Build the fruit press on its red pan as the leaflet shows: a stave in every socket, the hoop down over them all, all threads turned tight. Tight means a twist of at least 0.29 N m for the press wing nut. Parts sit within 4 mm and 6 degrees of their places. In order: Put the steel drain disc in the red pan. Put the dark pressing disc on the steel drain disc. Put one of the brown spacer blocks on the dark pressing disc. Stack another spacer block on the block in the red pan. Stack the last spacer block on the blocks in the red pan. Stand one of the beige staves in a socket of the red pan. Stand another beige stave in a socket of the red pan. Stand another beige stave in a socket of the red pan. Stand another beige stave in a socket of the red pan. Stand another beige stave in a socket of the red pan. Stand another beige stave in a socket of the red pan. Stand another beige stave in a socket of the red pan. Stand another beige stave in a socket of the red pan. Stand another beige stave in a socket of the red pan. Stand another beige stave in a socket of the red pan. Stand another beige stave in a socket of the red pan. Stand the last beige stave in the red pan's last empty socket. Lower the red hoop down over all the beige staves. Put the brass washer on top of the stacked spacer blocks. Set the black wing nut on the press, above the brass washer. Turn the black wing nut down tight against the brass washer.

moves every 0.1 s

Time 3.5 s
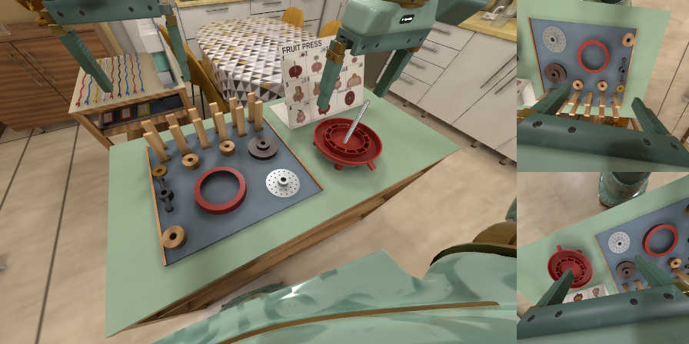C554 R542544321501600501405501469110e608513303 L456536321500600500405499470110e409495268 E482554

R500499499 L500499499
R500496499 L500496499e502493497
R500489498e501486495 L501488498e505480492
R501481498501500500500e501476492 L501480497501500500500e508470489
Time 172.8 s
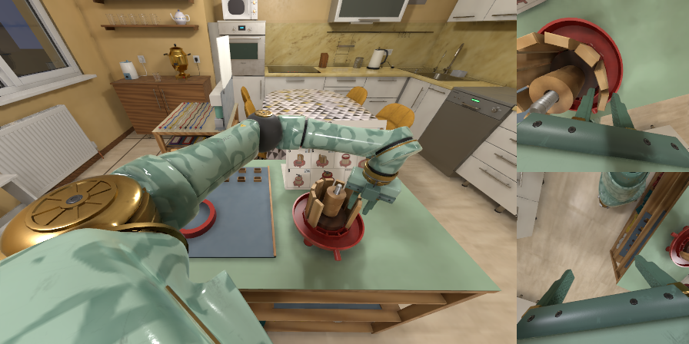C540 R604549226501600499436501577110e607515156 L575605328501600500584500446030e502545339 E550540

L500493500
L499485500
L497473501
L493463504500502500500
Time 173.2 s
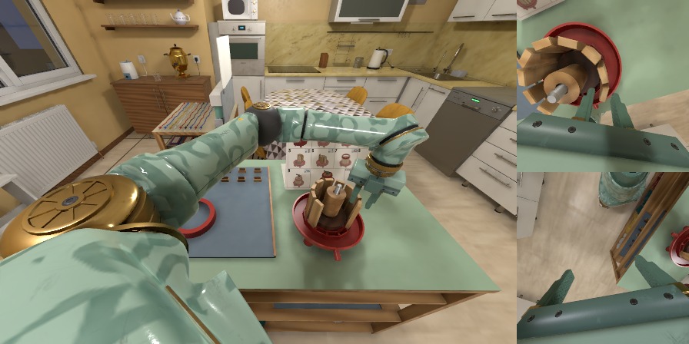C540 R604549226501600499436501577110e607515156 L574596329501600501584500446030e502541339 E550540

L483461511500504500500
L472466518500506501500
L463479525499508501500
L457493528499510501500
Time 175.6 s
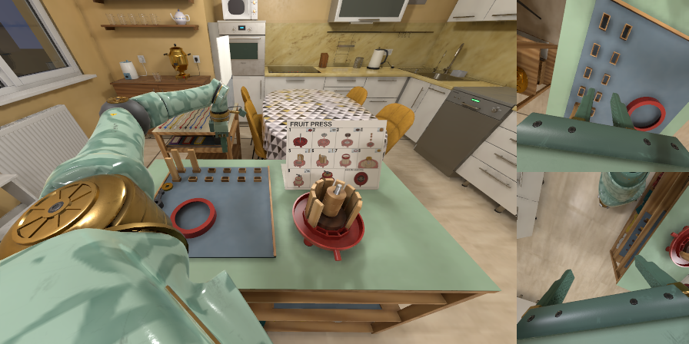C540 R604549226501600500436501577110e607515156 L465598404500600499511499401030e426539343 E550540

L460506527500509500500
L465505524501508500500
L475503518501506501500
L485501511501504501500
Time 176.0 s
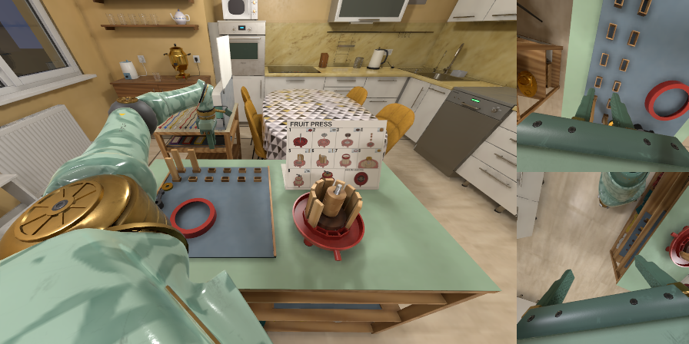C540 R604549226501600499436501577110e608515156 L451600414500600499501499400030e429540345 E550540

L494500505
hold
L500500500500500500500
hold
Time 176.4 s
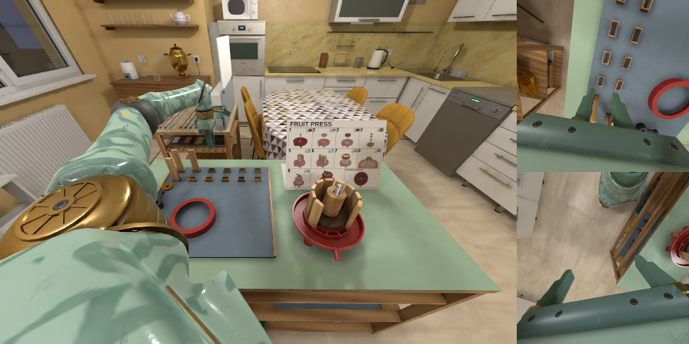C540 R604549226501600499436501577110e607515156 L450600415500600500499500400030e430540345 E550540

hold
B499501500
B495504500
B487510500
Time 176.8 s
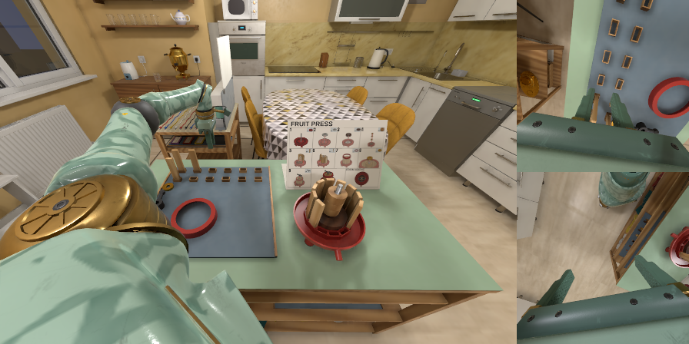C540 R604549226500600499436501577110e607515156 L450600415500600500500500400030e430540345 E550540

B479517500
B474522500
B471524501
B472522501
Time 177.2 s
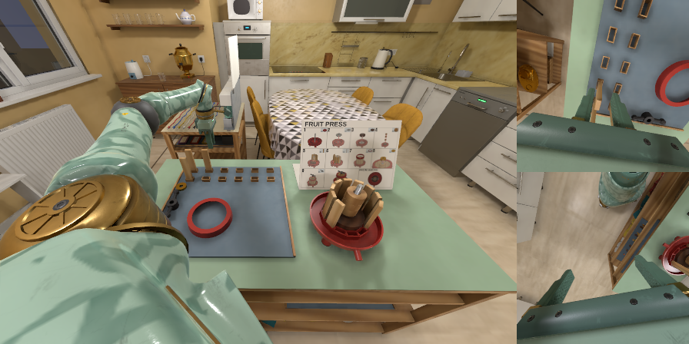C540 R604549225501600499436501577110e610515156 L450600415500600500500500400030e432540345 E550540

B477519500
B484514500
B492506500
hold
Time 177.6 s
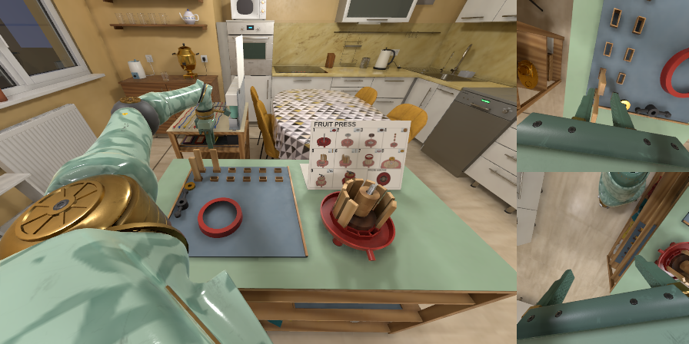C540 R604549225501600499436501577110e608515156 L450601415500600500500500400030e431540345 E550540

hold
hold
hold
hold
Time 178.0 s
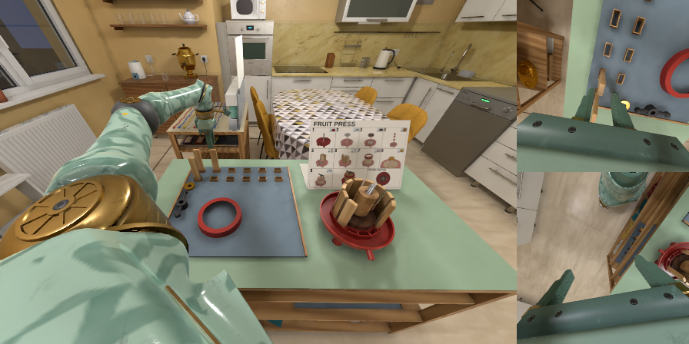C540 R604549225501600499436501577110e608515156 L450600415500600500500500400030e430540345 E550540

hold
L500505500500501500500
L499513502
L499520502501501500500
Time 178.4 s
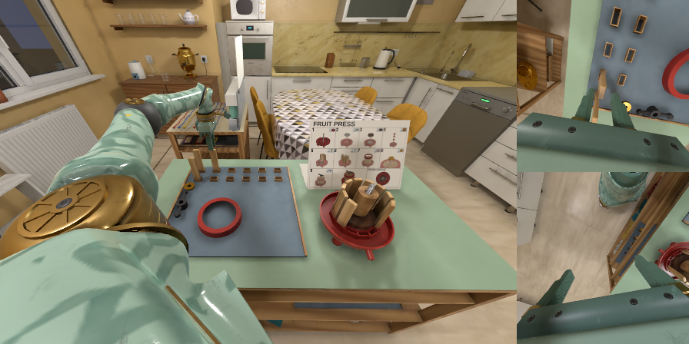C540 R604549226501600499436501577110e607515156 L450604415500600500499500400030e431541346 E550540

L500524501501501500500
L499520500
L499513500
L500506500
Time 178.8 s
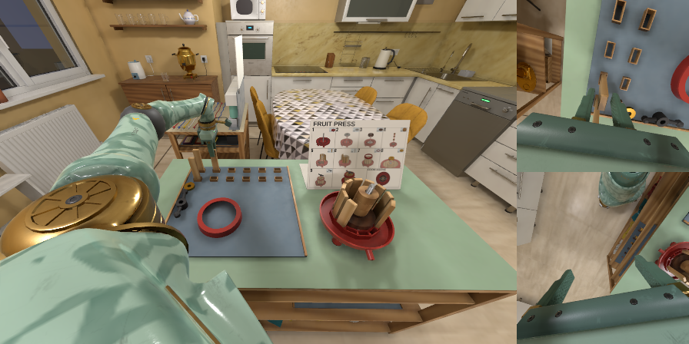C540 R604549226501600499436501577110e607515156 L450612415500600500498500400030e432544346 E550540

hold
L500499499
L499499499500500500470
hold
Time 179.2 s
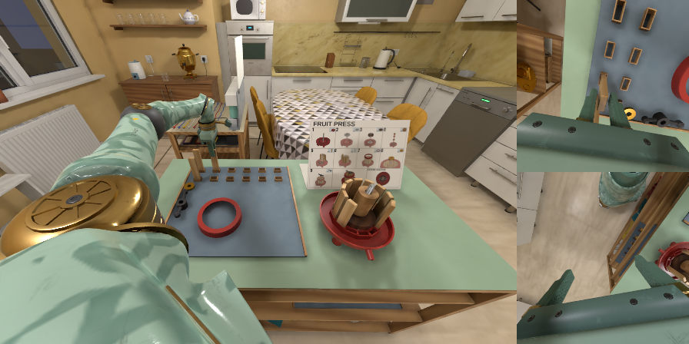C540 R604549226501600499436501577110e607515156 L450612415500600500498500400011e432544346 E550540

hold
hold
hold
hold
L500493500
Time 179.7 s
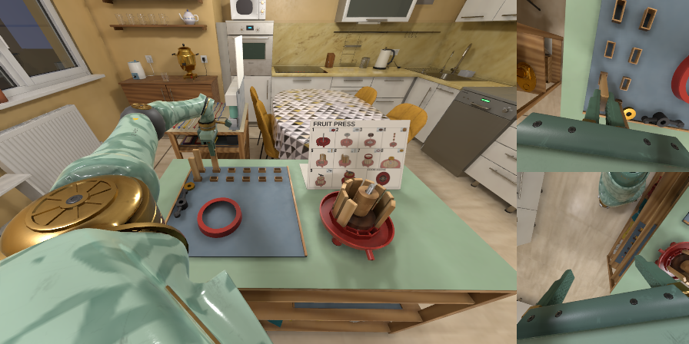C540 R604549226501600499436501577110e607515156 L450612415500600500498500400011e432544346 E550540

L502486499
L508478494
L517473488500499500500
L529476481500497500500
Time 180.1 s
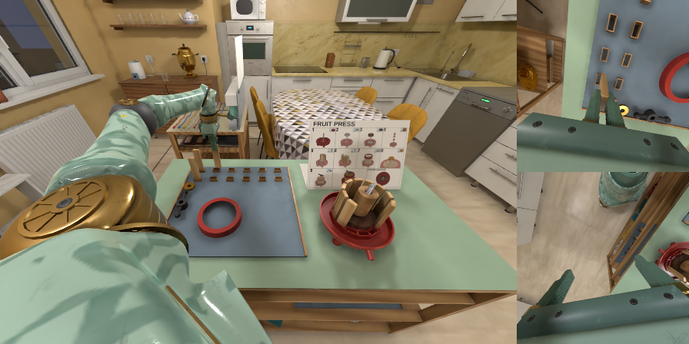C540 R604549226501600499436501577110e607515156 L455602412500600501499501400011e429541345 E550540

L539482475499496500500
L543485472499496500500
L544486471499496500500
L544485471499495499500
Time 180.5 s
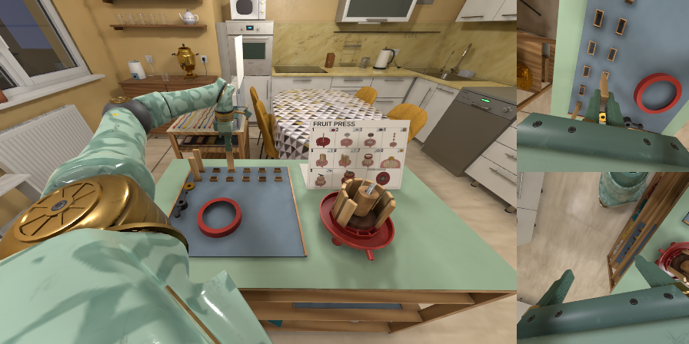C540 R604549226501600499436501577110e607515156 L474596400499600501506501400011e427540344 E550540

L545485471500495499500
L545486471500496500500
L544486471499496500500
L544485471499496500500e519493507
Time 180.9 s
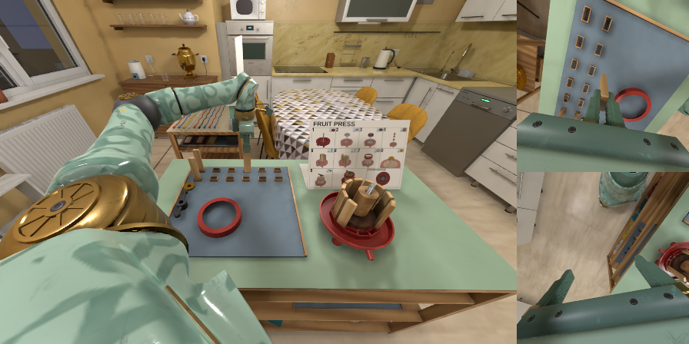C540 R604549226501600499436501577110e607515156 L493589387499600501513501401011e431538346 E550540

L545485471499496499500e521490507
L544485471499496499500
L543485472500496500500
L544485471500496500500
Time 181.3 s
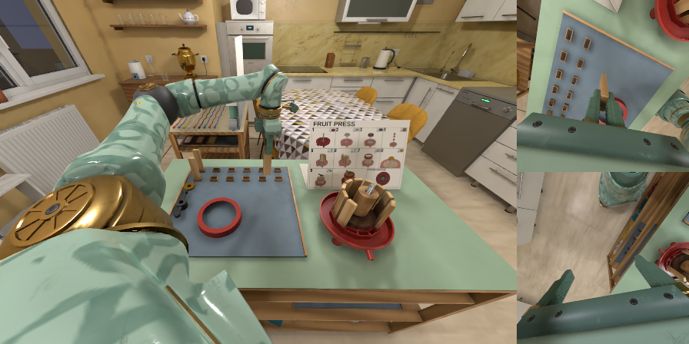C540 R604549226501600499436501577110e607515156 L512583374499600501519501402011e442534349 E550540

L544485471500496500500
L544485471500496499500
L543485472500496499500
L543486472500496500500
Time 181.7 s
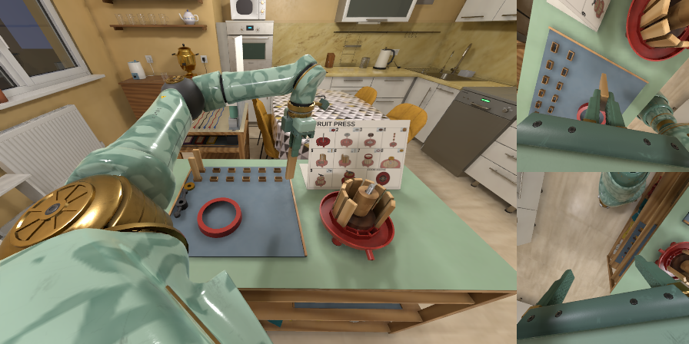C540 R604549226501600499436501577110e607515156 L531577361500600501525501403011e458531351 E550540

L543486471500496500500
L543485471500496499500
L543485472500496499500
L543485472500495500500
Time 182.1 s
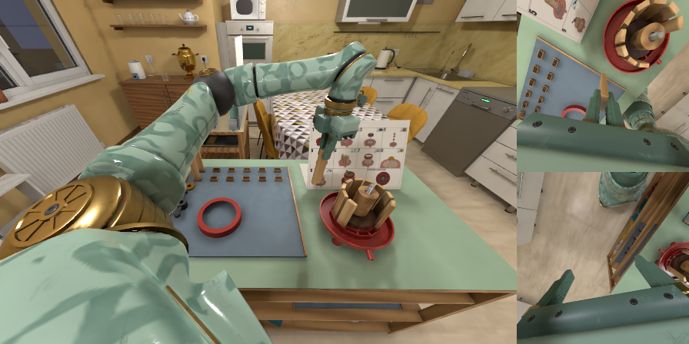C540 R604549226501600499436501577110e607515156 L550570349499600500532500405011e476527348 E550540

L543486471500495500500
L544488471500496499500
L544490471500496499500
L544492471500496499500
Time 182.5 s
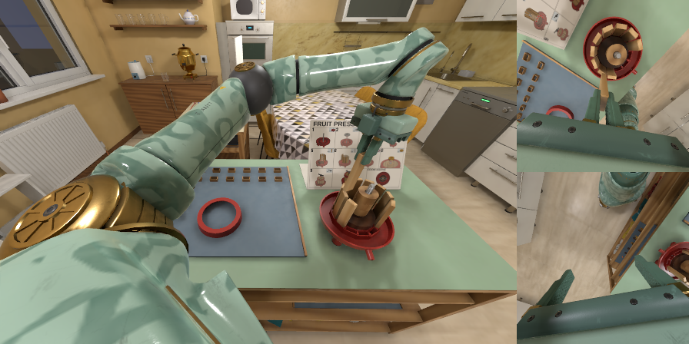C540 R604549226501600499436501577110e607515156 L570566336499600500538500408011e496523340 E550540

L544496471500496499500
L541509473501496499500
L536523477501497499500
L528537482500498499500
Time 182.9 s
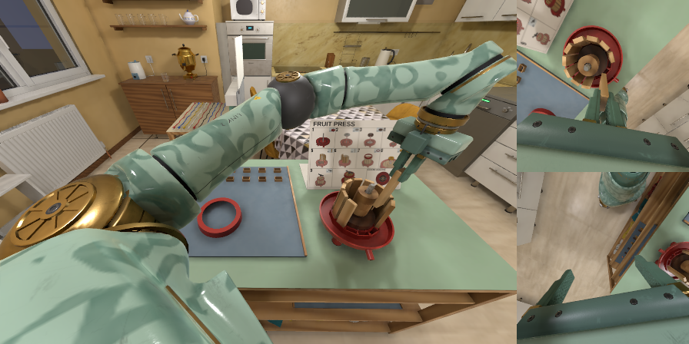C540 R604549226501600499436501577110e607515156 L587572324499600500543500410011e514525328 E550540

L521545487500498499500
L517545490500498499500
L515540491
L511530493501499500500
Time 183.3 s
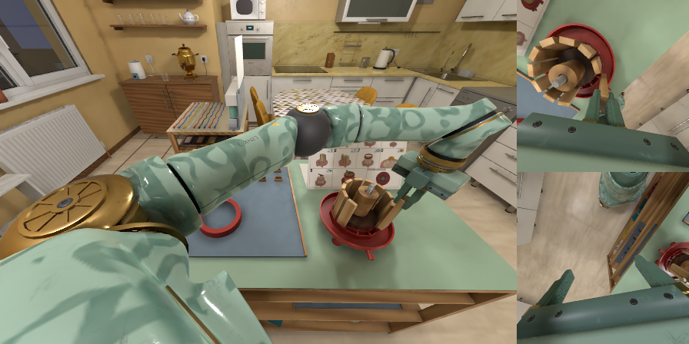C540 R604549226501600499436501577110e607515156 L594590319499600500545500411011e521536321 E550540

L506519496
L502508499
L500502500500500499500
hold
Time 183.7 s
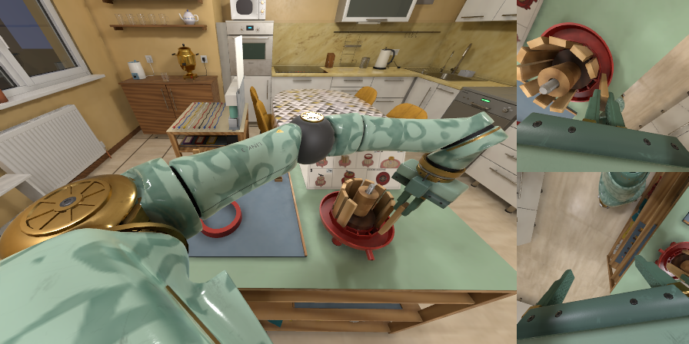C540 R604549226501600499436501577110e607515156 L596593318500600500546500411011e523539319 E550540

hold
L497502504
L495506508
L494509510499500500500
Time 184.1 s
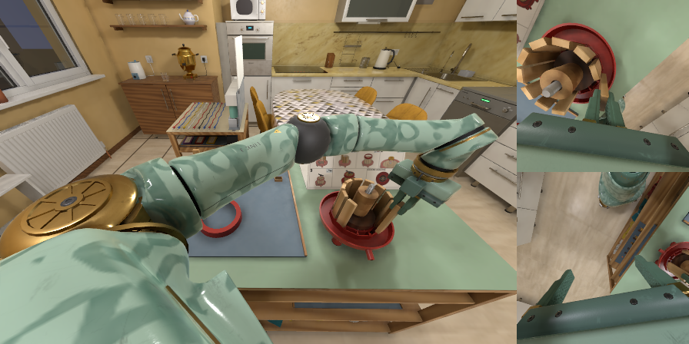C540 R604549226501600499436501577110e607515156 L594595321500600500546500411011e522540321 E550540

L494510509
L496510506
L498510502
L499510500
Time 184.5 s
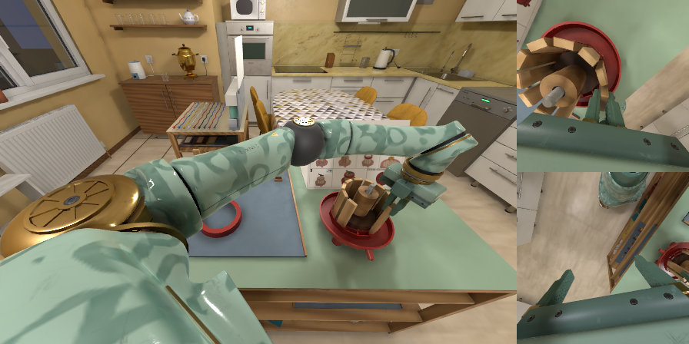C540 R604549226501600499436501577110e607515156 L593600323500600499546500411011e520543323 E550540

L499510500
L500510500
L500509500
hold
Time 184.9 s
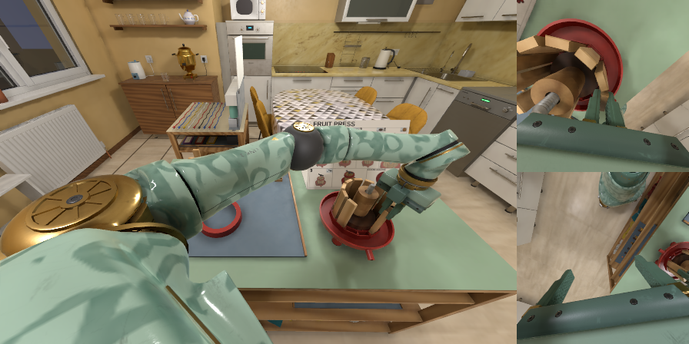C540 R604549226501600499436501577110e607515156 L593604323500600499546500411011e521545322 E550540

hold
L499500500500500499519
hold
L500500500500500500500
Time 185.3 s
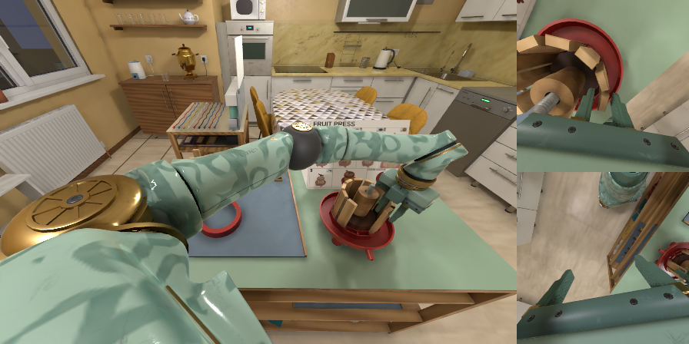C540 R604549226501600499436501577110e607515156 L593605323501600499546499411030e520546323 E550540

hold
hold
hold
L499493500
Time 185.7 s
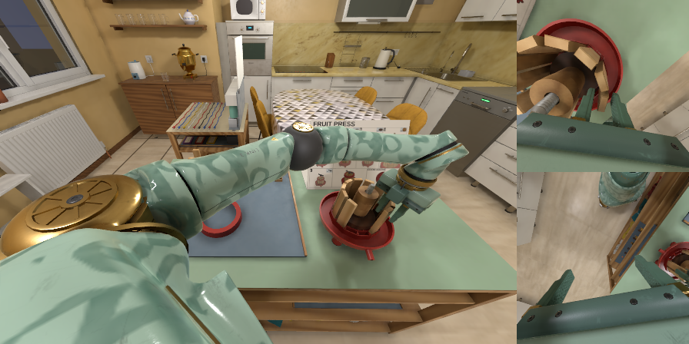C540 R604549226501600499436501577110e607515156 L593604323500600499546499411030e520545323 E550540

L499484500
L495472501e496488506
L489463504
L478463510500502500500
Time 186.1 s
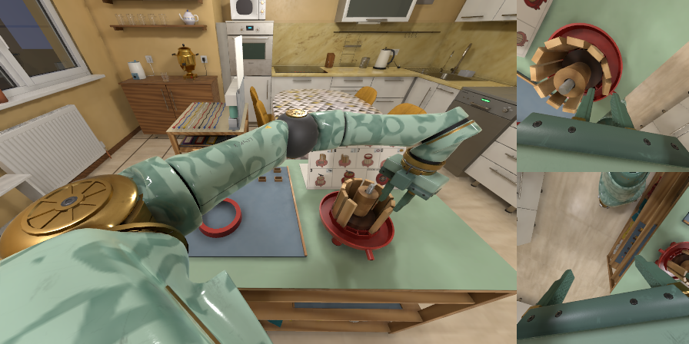C540 R604549226501600499436501577110e607515156 L590591324501600500545500411030e518540326 E550540

L466469515500503501500
L456483519500504501500
L451496522500504501500
L450503523500504501500
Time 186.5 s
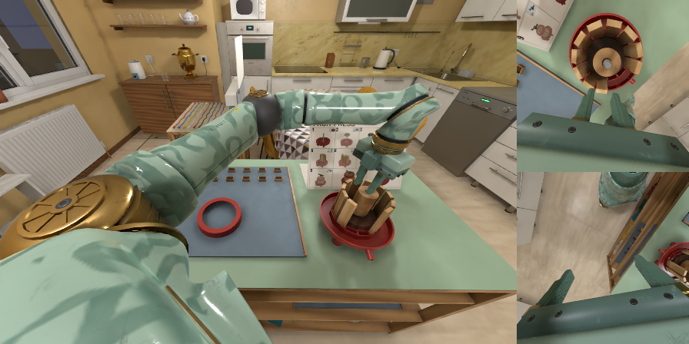C540 R604549226501600500436501577110e607515156 L571585333501600501540501408030e501535339 E550540

L450505522499504501500
L450506522499504501500
L449506522499504501500
L449506522500504501500
